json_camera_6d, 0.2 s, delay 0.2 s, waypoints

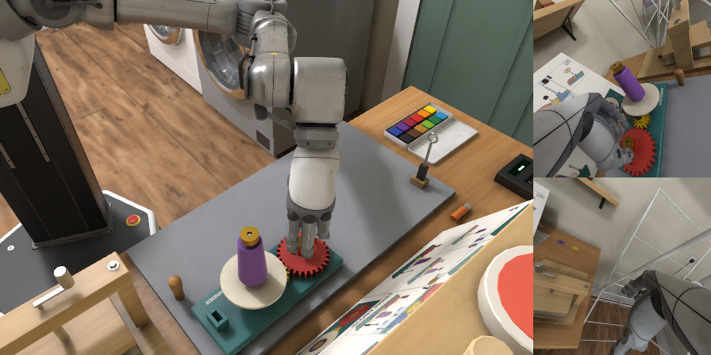R -481 68 461, 3 70 71, 27 68 -68, 104, tips 9 -10 133, 25 112 135, 7 113 135, -11 113 131. L 55 89 698, 4 70 71, 10 -71 70, 34, tips 14 -25 134, 27 -76 136, 6 -75 136, -11 -43 70. Camera 651, -3 -70 -71
{"right": {"position": [-0.481, 0.068, 0.461], "rotation": [0.962, -0.211, 0.171, 0.270, 0.679, -0.683], "gripper": 0.104, "thumb": [0.009, -0.010, 0.133], "index": [0.025, 0.112, 0.135], "middle": [0.007, 0.113, 0.135], "ring": [-0.011, 0.113, 0.131]}, "left": {"position": [0.055, 0.089, 0.698], "rotation": [-0.995, -0.044, 0.095, 0.098, -0.709, 0.698], "gripper": 0.034, "thumb": [0.014, -0.025, 0.134], "index": [0.027, -0.076, 0.136], "middle": [0.006, -0.075, 0.136], "ring": [-0.011, -0.043, 0.070]}}

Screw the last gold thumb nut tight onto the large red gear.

{"right": {"position": [-0.480, 0.069, 0.462], "rotation": [0.962, -0.212, 0.171, 0.270, 0.678, -0.684], "gripper": 0.104, "thumb": [0.009, -0.010, 0.133], "index": [0.025, 0.112, 0.135], "middle": [0.007, 0.113, 0.135], "ring": [-0.011, 0.113, 0.131]}, "left": {"position": [0.057, 0.088, 0.699], "rotation": [-0.977, 0.172, -0.127, -0.211, -0.685, 0.697], "gripper": 0.037, "thumb": [0.014, -0.023, 0.134], "index": [0.026, -0.077, 0.136], "middle": [0.006, -0.077, 0.136], "ring": [-0.011, -0.043, 0.072]}}
